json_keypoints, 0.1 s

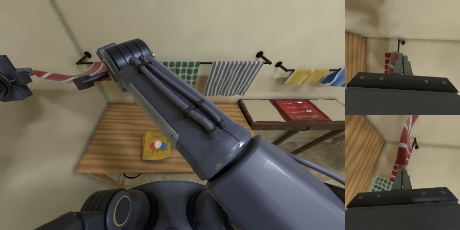R 414 199 1401, 71 54 -45, 26 38 89, 2. L 410 487 1402, 90 35 -27, 29 0 96, 2. Base. Head 0 49. Camera 49 2 1597, 66 0 -75, 0 -100 0
{"right": {"points": [328.5, 133.6, 1454.4, 410.8, 194.8, 1391.2, 416.6, 203.2, 1410.6]}, "left": {"points": [302.1, 445.1, 1434.7, 412.9, 487.0, 1412.6, 406.6, 486.9, 1391.7]}, "base": [0.0, 0.0, 0.000], "head": [0.000, 0.851]}

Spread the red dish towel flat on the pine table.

{"right": {"points": [315.6, 126.8, 1481.3, 395.5, 190.6, 1417.6, 401.3, 197.9, 1435.3]}, "left": {"points": [286.4, 444.7, 1464.2, 397.3, 483.0, 1437.2, 391.1, 482.6, 1418.2]}, "base": [0.0, 0.1, 0.000], "head": [-0.002, 0.851]}
